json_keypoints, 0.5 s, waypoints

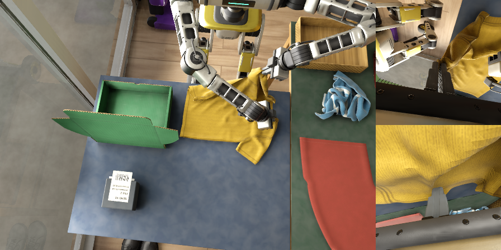R 433 210 18, -16 54 -83, -98 -16 9, 0. L 281 146 159, -17 -34 -93, 99 -5 -16, 4. Base. Camera 863 -106 1220, -29 -3 -96, -10 100 0
{"right": {"points": [452.8, 145.4, 116.8, 443.3, 211.5, 16.6, 423.7, 208.4, 18.4]}, "left": {"points": [300.9, 186.6, 270.6, 292.7, 145.5, 157.5, 269.3, 146.7, 161.2]}, "base": [0.0, 0.0, 0.000]}

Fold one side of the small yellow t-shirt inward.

{"right": {"points": [454.7, 148.1, 113.1, 445.0, 213.8, 12.6, 425.4, 210.7, 14.5]}, "left": {"points": [301.4, 184.9, 266.5, 291.7, 144.2, 153.6, 270.6, 145.3, 157.0]}, "base": [0.1, 0.0, 0.000]}
